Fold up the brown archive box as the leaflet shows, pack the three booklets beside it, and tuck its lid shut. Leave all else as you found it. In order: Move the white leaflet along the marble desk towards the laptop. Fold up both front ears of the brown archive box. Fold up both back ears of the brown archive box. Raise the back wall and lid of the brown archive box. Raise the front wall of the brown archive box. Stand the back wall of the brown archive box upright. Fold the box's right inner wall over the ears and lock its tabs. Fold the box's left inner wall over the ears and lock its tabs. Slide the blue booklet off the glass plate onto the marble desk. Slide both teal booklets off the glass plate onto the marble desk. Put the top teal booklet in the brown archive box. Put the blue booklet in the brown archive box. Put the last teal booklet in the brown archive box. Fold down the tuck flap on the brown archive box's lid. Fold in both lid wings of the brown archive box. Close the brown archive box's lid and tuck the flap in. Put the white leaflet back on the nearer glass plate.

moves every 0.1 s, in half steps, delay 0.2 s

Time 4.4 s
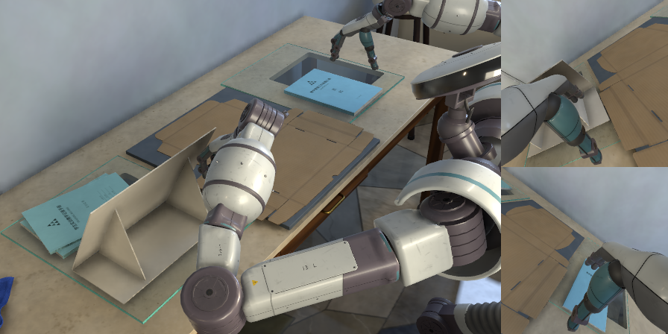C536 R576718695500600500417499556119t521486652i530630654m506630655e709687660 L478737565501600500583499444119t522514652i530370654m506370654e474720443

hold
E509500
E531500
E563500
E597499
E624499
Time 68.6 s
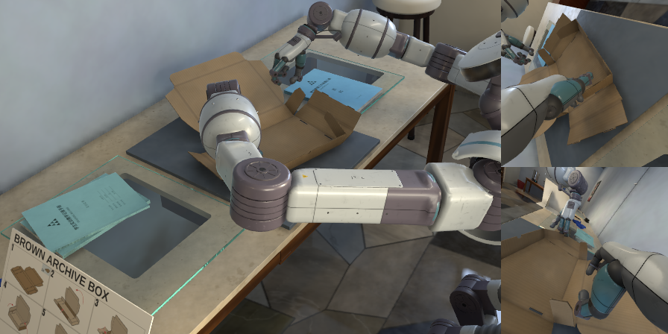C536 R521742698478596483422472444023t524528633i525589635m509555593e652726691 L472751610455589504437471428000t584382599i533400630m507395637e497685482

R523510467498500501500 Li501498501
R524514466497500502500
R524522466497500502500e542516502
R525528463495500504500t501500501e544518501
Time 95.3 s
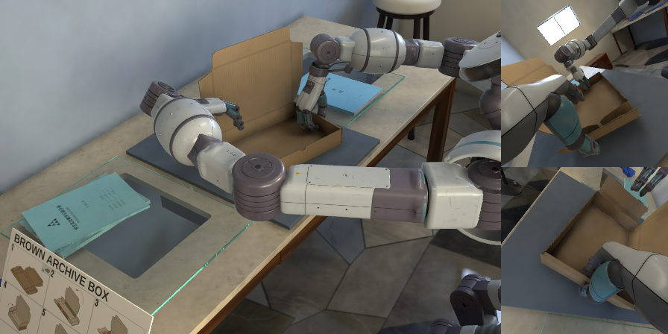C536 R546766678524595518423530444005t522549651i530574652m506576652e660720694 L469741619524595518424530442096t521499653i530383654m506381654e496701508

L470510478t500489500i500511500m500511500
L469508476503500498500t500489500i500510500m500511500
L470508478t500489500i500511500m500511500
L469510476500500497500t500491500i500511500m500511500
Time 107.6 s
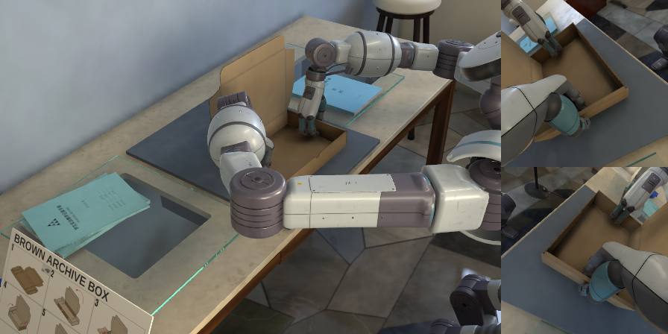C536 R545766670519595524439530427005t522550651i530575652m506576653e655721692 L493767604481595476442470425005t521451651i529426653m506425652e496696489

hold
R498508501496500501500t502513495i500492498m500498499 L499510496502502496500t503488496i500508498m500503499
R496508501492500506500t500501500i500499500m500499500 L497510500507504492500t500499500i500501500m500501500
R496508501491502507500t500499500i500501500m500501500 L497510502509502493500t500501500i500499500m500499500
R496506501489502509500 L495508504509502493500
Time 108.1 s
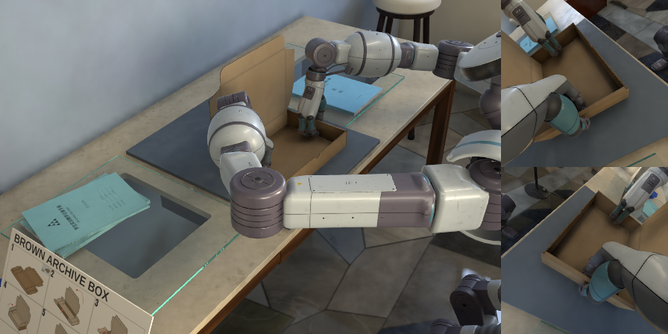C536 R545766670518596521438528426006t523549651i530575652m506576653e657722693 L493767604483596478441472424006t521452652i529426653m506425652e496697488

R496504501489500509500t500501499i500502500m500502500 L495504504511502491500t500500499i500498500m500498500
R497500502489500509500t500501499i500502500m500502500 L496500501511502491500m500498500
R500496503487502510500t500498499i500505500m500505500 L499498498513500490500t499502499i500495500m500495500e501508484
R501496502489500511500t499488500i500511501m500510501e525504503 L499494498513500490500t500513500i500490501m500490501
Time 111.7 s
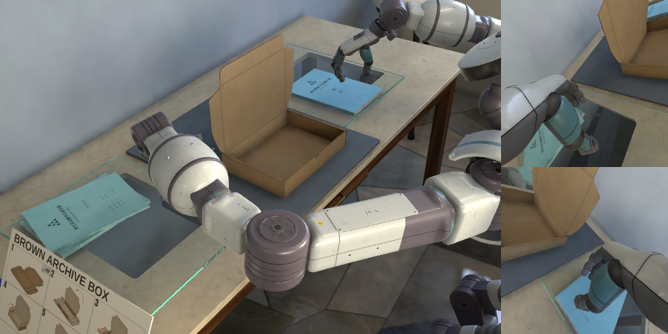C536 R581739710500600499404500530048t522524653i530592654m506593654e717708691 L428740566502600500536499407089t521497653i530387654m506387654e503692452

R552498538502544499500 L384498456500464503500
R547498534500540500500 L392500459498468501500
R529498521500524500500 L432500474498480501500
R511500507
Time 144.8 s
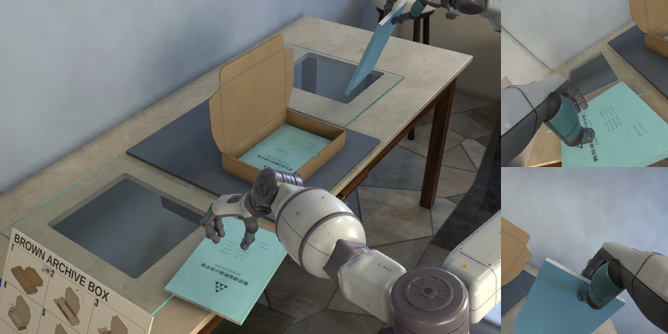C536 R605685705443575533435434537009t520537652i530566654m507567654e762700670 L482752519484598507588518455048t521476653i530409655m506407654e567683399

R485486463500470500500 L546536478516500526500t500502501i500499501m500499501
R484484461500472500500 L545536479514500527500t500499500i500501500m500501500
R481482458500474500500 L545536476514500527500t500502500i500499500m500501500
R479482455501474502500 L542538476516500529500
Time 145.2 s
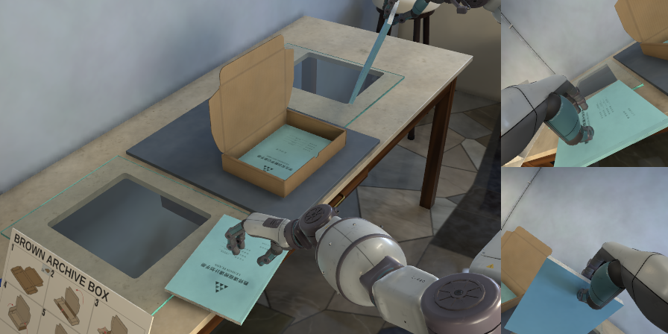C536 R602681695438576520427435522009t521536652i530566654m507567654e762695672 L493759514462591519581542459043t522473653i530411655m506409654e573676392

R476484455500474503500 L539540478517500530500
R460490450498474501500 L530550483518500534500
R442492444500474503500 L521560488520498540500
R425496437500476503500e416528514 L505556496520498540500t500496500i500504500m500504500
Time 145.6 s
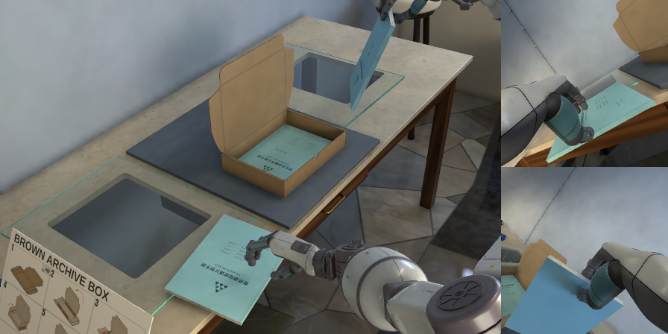C536 R597679685435576508424435508009t521536653i530566654m507567654e755696674 L502766510444577529569563465044t521474653i530410655m506410654e574680392

R412500433498478504500e402530513 L485538507518500534500t500493500i500507500m500507500e488582530
R406500429498478507500t505526492e391534506 L467516514514500527500t500490500i500510500m500510500
R406502432498478507500e392532500 L458502521511498522500t500498500i500502500m500501500
R406502432499478506500 L469498515507498515500t501490498i500506498m500503499
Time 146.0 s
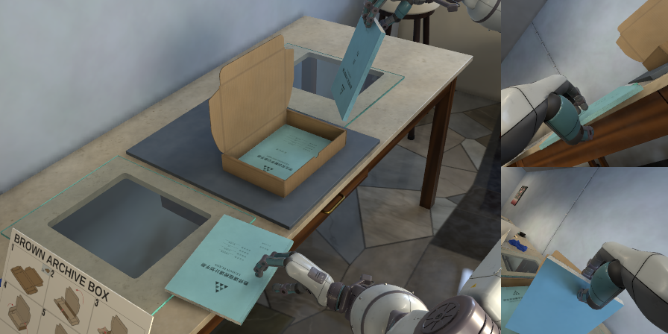C536 R579679671435575496425434495009t521536653i530566654m507567654e734703676 L501775510426555539549584475034t522470653i530415655m506415654e571696397

R407502431501480507500 L485498507t499500500i500502500m500502500
R409502430499480506500 Lt500502500i500503500m500504500
R407500431499480506500 Li500502501m500504501
R414500436499482506500e400514478 Li500504500m500504500
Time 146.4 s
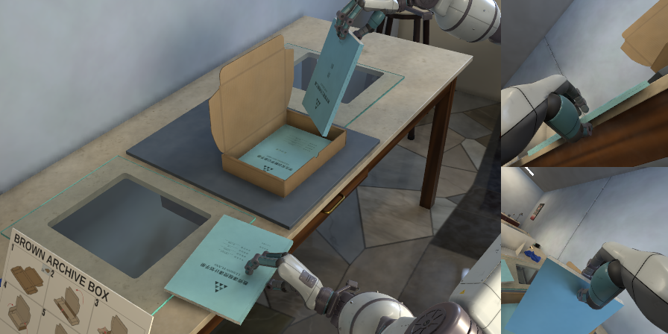C536 R558681656434574485428432483009t521536653i530566654m507567654e709709674 L495775513421547540541589479025t522465653i530421654m506419654e571701400

R425504443499486506500e415508479 Li500504500m500505500
R441500456499490506500e435506481 Li500505500m500505500
R454500463 Li500504500m500505500
R462500466500498503500 Li500505500m500505500
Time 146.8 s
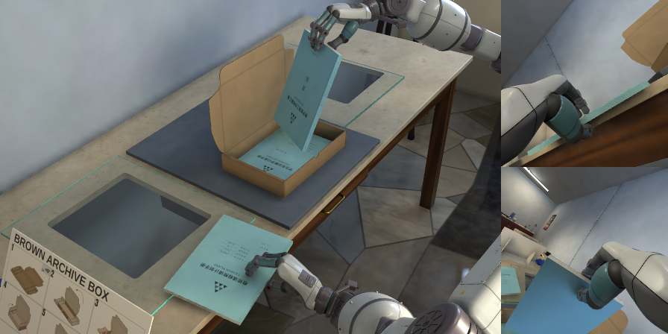C536 R539682642435572476432431474009t521536653i530566654m507567654e690711670 L495775513421547540542588479023t522468653i530425654m506424654e571701400

R465500469 Li500503500m500505500
R474498477 Lt501490498i500505498m500503498
Lt502478494i500511495m500505496
R500496500 Lt503468491i500517493m500509495
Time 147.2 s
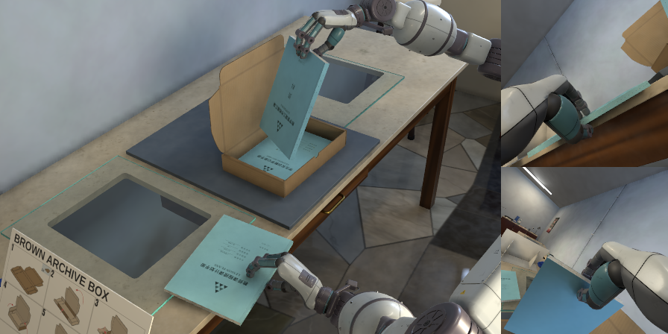C536 R530683635436572475433431473009t521536653i530566654m507567654e682711667 L495774513421546540541589479020t521469653i530428655m506429655e571701400

R504496502 Lt502473492i499517493m501511495
Li499518493
Lt502479493i499519492m501513494
hold
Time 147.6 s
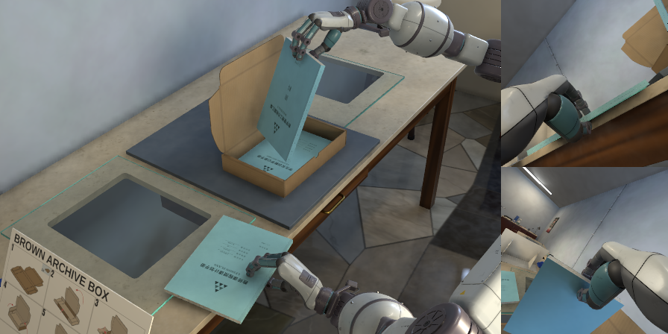C536 R530683635435572475433431473009t521536653i530566654m507567654e681711667 L495774513420545541540589479013t522460651i530428654m506426655e571702400

R500498500
R503498500
hold
hold
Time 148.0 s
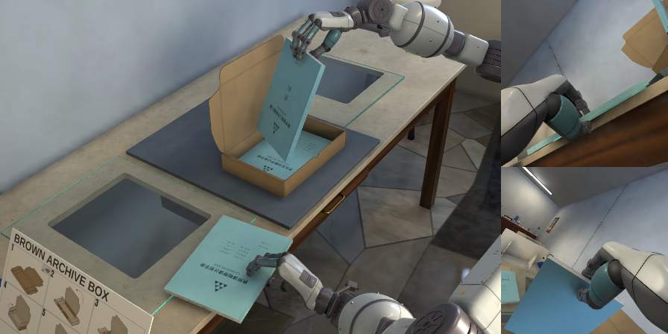C536 R530684635435572475433431473009t521536653i530566654m507567654e682711667 L495774513420544541539590480012t522460651i530428654m506426655e571702400

R500496500
R497502500
R492518499500500503500t506526491m500490494
R487536500501500504500
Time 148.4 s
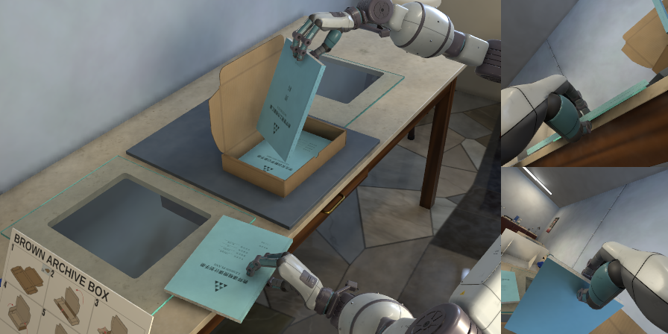C536 R530684635435572475433431473009t521536653i530566654m507567654e681711666 L495774513420544541539590480012t522460651i530428654m506426655e571702400

R486550499501498504500
R487552497500494503500
R483548498501486502500
R477536501501478502500 Lt501480494m500514494
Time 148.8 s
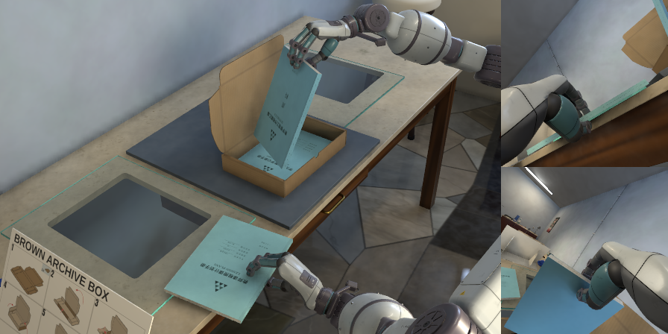C536 R527693635435572475434430472009t522536652i530566654m506566654e680718663 L495774513420544541539590480012t522460651i530428654m506426655e571702400

R467522501498468501500
R458508503498462501500
R454500504500458503500m500491495
R458500503500460503500
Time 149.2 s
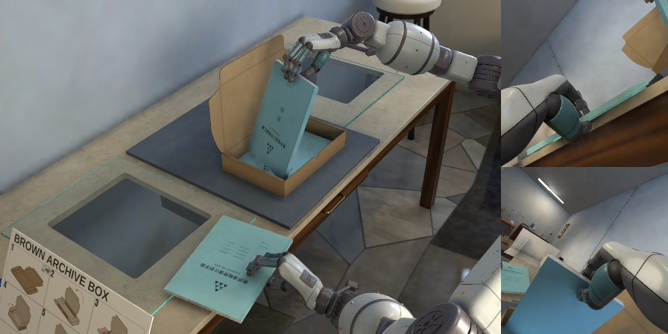C536 R521701635441572463441430459009t522536652i530566654m506566654e667720656 L495774513420544541539590480013t522460651i530428654m505427655e571702400

R473506504500470503500
R490512510498482501500m501492496
R512524524497492503500e497496500
R529536538495500504500
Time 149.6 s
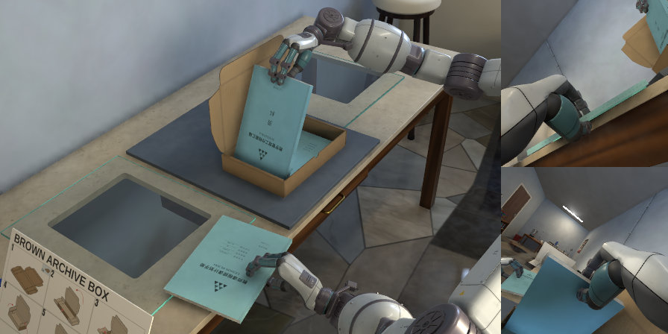C536 R514703635451571449454430446009t522536652i530566654m505566654e650712648 L495774513420544541539590480013t522461651i530428654m505427655e571702400

R544552554495502504500
R548566559494500505500
R547578560494500502500
R541586554496500501500t504527491i500484493
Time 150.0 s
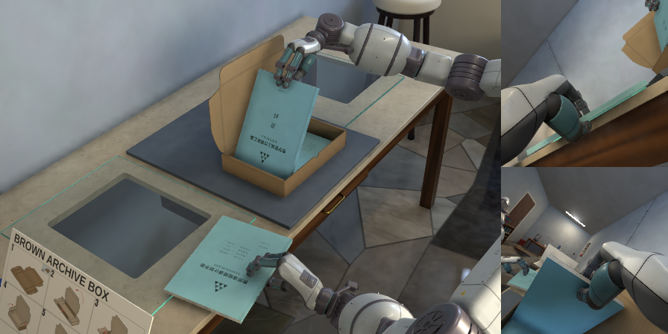C536 R522711644450568446457427447008t522536652i530565653m506565653e657718650 L495774513420544541539590480012t522461651i530429654m505427655e571702400

R537584545e524526504 Lm502514493
R529576536t504529491i499487495m500496499e520518502
R515544519t503530490i498491496m500498499e508508501
Re501500502
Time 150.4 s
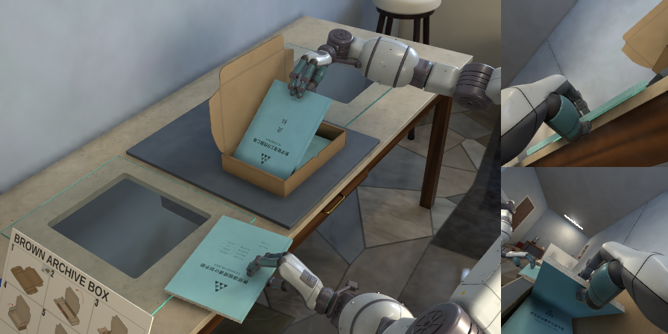C536 R531728655449566444458425449008t523534653i532562652m506562651e663725651 L495774513420544541539590480012t522461651i530429654m506427655e571702400

R499502496502500499500
Rt503531490i498490496
R499504498
R497510500503498497500
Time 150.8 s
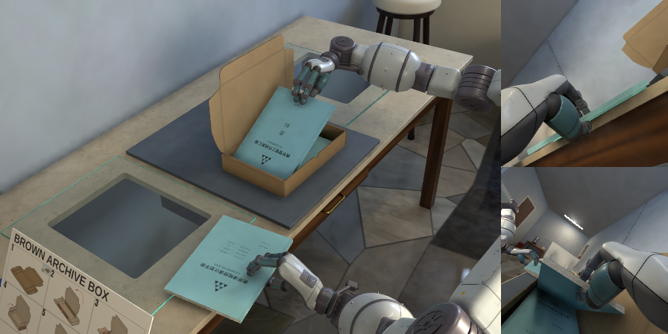C536 R532732657449565444459424450008t523534653i531563652m506563651e663725650 L495774513420544541539590480012t522461651i530429654m507427655e571702400

R497518500506498495500t502521494i500491496m500498500
R500518500t501506499i500497499m500499500
R503514503t500499500i501500500m500500499
R505516506503500497500i500501500m500501500
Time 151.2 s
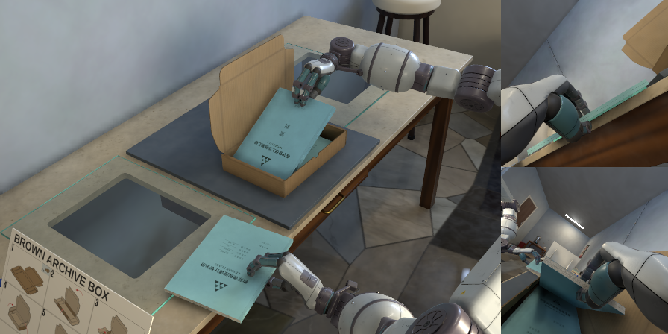C536 R532734657450567445458426448008t523535653i530564653m506563652e663725650 L495774513420544541539590480012t522461651i530429654m507427655e571702400

R506518508505500496500t500501499i500502500m500502500
R506518508505500496500t500502499
R505516506505500496500t500500499i500504500m500504500
R505518506506500495500t500499499i500511501m500511501
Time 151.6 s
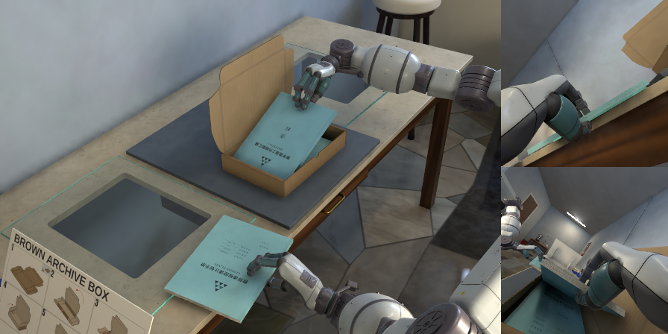C536 R534738658452569446457428446014t523530654i530565653m506564652e664725651 L495774513420544541539590480012t522461651i530429654m507427655e571702400

R506518508506500495500t499497499i500516501m500516502
R506518508505500496500t499495499i500517501m500517502
R506518508505500496500t499493499i500515501m500516501
R505520506505500496500t499493500i500511501m500512501
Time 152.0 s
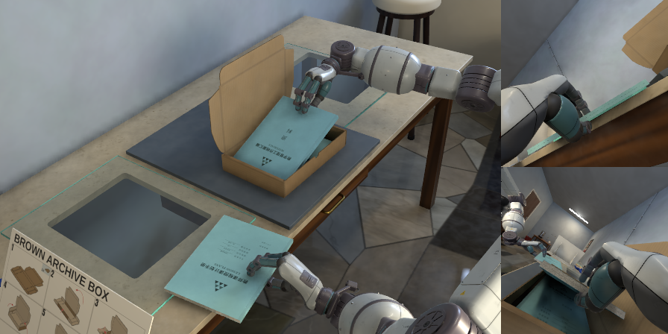C536 R535742660454572449455431444032t522525653i530578653m505578653e664725651 L495774513420544541539590480012t522461651i530429654m507427655e571702400

R502518506505500496500t499496500i500507501
R501518504505500496500t499500500
R503516503505500496500t499503500
Rt500505500 Lt501481495i499519492
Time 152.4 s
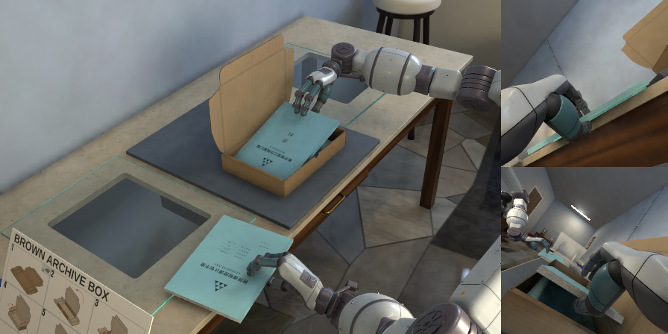C536 R536747661455575451453434442057t521514653i530591655m505592654e664725651 L495774513420544541539590480012t522461651i530429654m507427654e571702400

R506502508503500497500t500506500 L499496498
R529496536506500495500t500507500e519482523 L499470498495500491500
R551488562511500491500t500507500e533470537 L497438500494500487500
R557466567520500484500t500503500 L488408504492500484500
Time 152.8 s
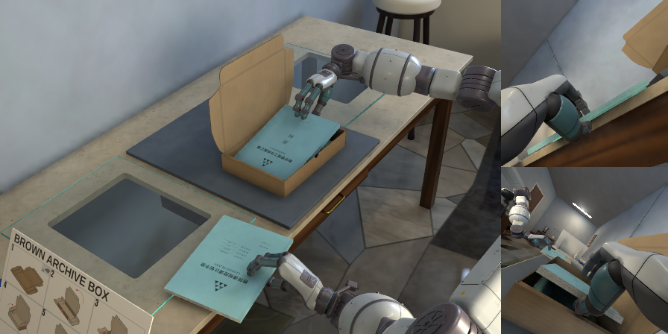C536 R538749663457577452452436440055t521517653i530592655m505592654e666724653 L495773513420545541540589480012t522461652i530430654m507428654e571700399

R554452557524502478500 L478390511489500480500t501479493i500514493m500509495
R565452551521514478500t500499500 L460384517487500475500t502476492i500515494m500509496
R583468551515528477500t500500501 L448388522487500472500t502475492m500508497
R593474553512532480500t500501500e626488550 L445388527487500475500
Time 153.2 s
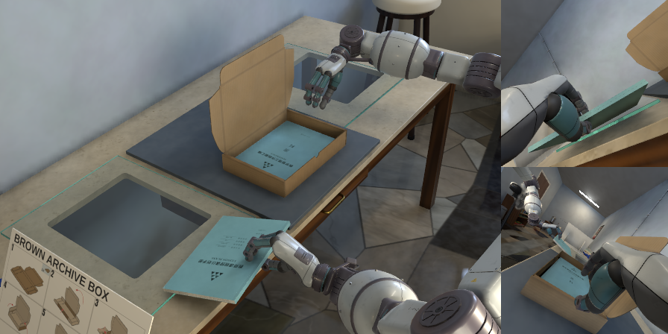C536 R548743675465586462445449434049t521523653i530592655m505592654e672717660 L492756514425554538548584475006t521461652i529435652m507434651e571687395

R591472555512532483500 L449388529488502479500i499515494m500509496
R590474553512532480500 L462384520494502487500i499516493m500510495
R590474550512532480500 L476378509498500494500
R590472550512532480500 L484374505497500497500
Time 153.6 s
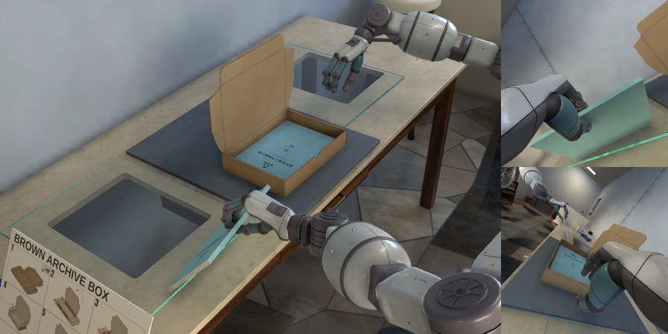C536 R570736689474595481422468446048t521523653i530592655m505592654e703712672 L480731521439572532564569467005t521459652i530433654m506433654e573674392

R583476548510530484500e583460520 L489384506
R548484530505518491500 L495430504
hold
R496504498
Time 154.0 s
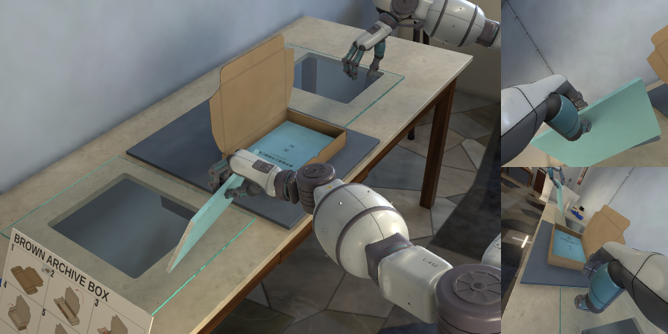C536 R589730700484599494409483463048t521524653i530592655m505592654e720705676 L477707522441575531566567465005t521459652i531433654m506432654e574670391

hold
hold
hold
R506498501 L506492501
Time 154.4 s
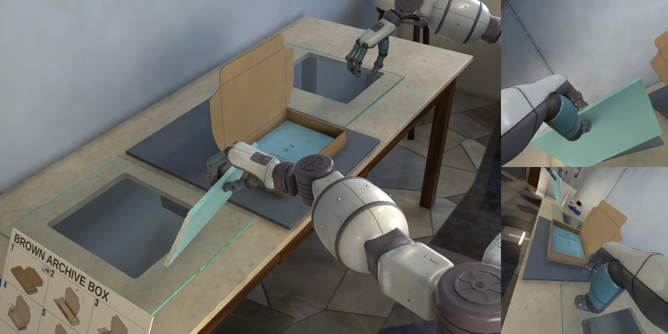C536 R588730700485599494408484464048t521524653i530592655m505592654e720705676 L476707522441575530566567466005t521459652i531433654m506432654e574670391

R504498502 L504492502t503478493i498518492m501512494
hold
hold
hold
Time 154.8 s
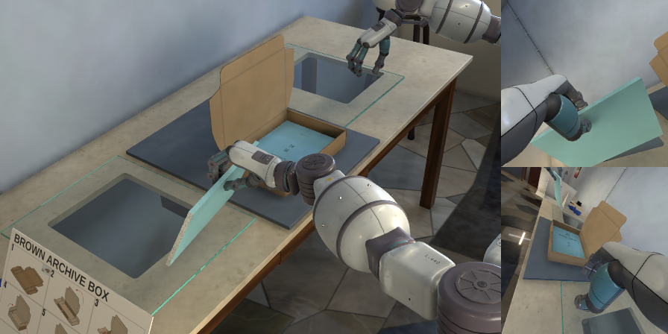C536 R589730700485599494408484464048t521524653i530592655m505592654e720705676 L477706522441574531566567466005t522459652i532434654m507432654e574670391

R503498500 L520490543501506502500
L535486587503514503500
L542486608503516503500
L540484606501516502500t504476492e456556554
